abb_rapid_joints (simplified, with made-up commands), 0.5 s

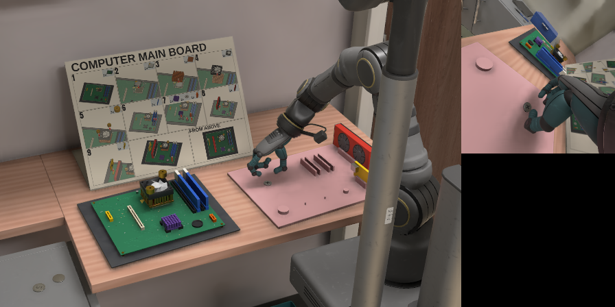R joints -25 14 -23 119 54 56 -115, 407 129 901, 0 0 -100, 12 99 0, 18, tips 14 18 90, 14 60 92, 6 37 63. Torso joints 502. Base. Camera -859 780 1831, 78 -34 -52, -40 -92 1
MoveAbsJ [-24.8,14.3,-23.1,118.5,54.3,55.8,-115.3], v10, fine, tool0;
g_MoveTo 17.6;
Set_thumb [13.5,18.4,90.3];
Set_index [13.8,60.2,91.7];
Set_middle [5.6,37.0,62.7];
Set_torso [502.0];
Set_base [0.0,0.0,0.0];

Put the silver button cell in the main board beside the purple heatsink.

MoveAbsJ [-23.9,17.3,-22.0,119.4,57.4,53.9,-119.2], v50, fine, tool0;
g_MoveTo 17.8;
Set_thumb [13.6,18.1,90.3];
Set_index [13.7,59.7,91.6];
Set_middle [5.6,37.0,62.8];
Set_base [0.0,0.1,0.0];
